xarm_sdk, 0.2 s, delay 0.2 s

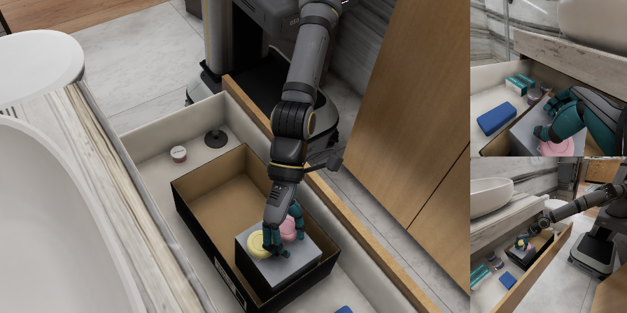R 643 -388 150, 51 12 -85, 24 -97 0, 30, tips 13 18 104, 18 61 105, 3 61 105. Camera 861 -641 827, -51 32 -80, 53 85 0
arm.set_servo_cartesian([643.2, -387.9, 150.2, 179.8, -31.5, 13.8])
arm.set_gripper_position(321)
arm.move_thumb(12.9, 18.0, 104.1)
arm.move_index(17.7, 61.4, 105.3)
arm.move_middle(3.4, 60.9, 105.0)

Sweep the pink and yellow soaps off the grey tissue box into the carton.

arm.set_servo_cartesian([586.8, -405.8, 153.1, 179.9, -31.4, 13.8])
arm.set_gripper_position(325)
arm.move_thumb(13.0, 17.7, 104.2)
arm.move_index(17.7, 61.5, 105.3)
arm.move_middle(3.5, 61.0, 105.0)
